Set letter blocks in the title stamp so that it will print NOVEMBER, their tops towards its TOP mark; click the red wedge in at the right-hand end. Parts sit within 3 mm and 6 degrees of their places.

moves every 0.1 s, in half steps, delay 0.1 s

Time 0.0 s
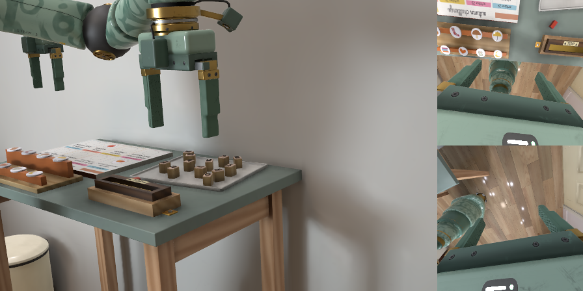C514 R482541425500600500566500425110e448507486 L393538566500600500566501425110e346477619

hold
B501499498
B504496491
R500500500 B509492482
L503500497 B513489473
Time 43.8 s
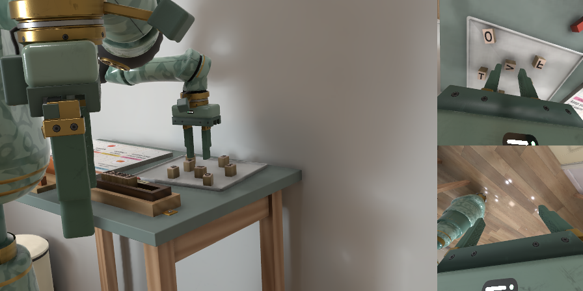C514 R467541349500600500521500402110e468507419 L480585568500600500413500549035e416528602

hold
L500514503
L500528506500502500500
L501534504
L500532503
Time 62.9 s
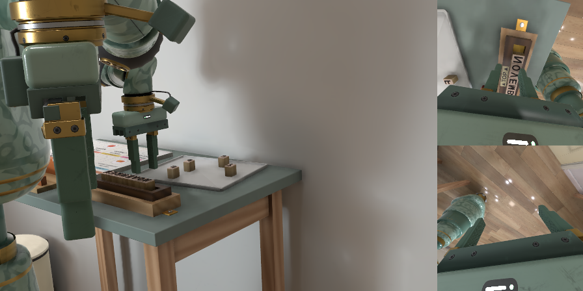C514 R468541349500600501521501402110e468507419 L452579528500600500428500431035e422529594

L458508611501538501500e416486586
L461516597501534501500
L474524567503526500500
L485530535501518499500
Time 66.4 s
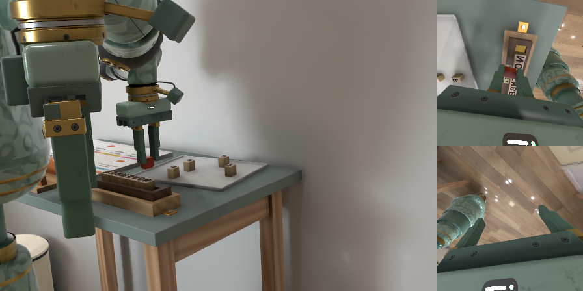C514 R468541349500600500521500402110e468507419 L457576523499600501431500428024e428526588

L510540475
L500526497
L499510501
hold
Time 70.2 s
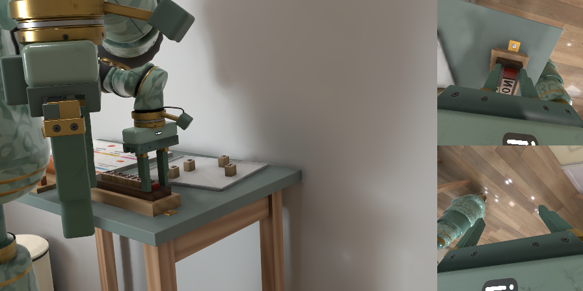C514 R467541349500600500521500402110e468507419 L459587516500600500435500424037e427532580

L499468501500500500533
L499448501
L500434500e522466507
L500428500e525460507
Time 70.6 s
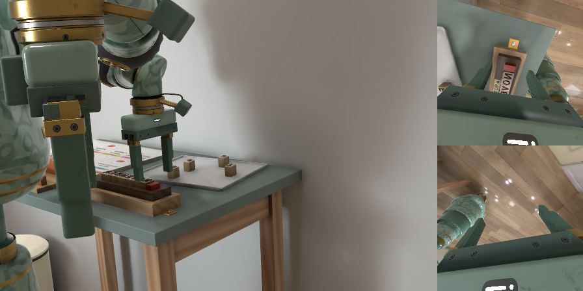C514 R467541349500600500521500402110e468507419 L459579516500600500434500424070e429529581

L500434500e525458507
L499450501e520466504
L499466501
L500484500
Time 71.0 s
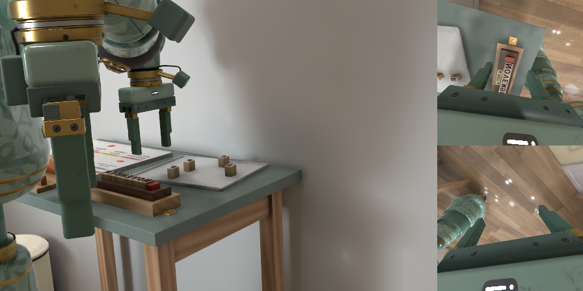C514 R467541349500600500521500402110e468507419 L459566516500600500435500424070e434521583

L500494500
hold
hold
hold
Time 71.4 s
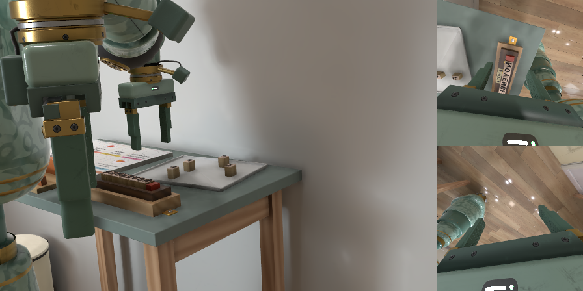C514 R467541349500600500521500402110e468507419 L459565516500600500435500424070e435519583

hold
hold
hold
hold
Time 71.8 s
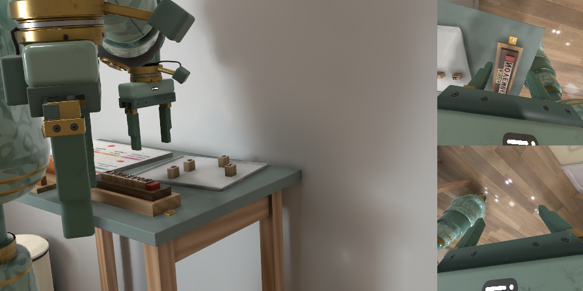C514 R467541349500600500521500402110e468507419 L459565516500600500435500424070e435519583

hold
hold
hold
hold
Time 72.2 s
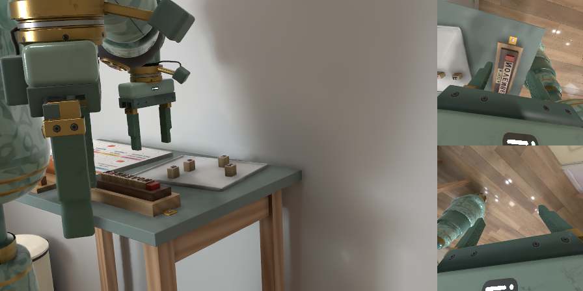C514 R467541349500600500521500402110e468507419 L459565516500600500435500424070e435519583

done
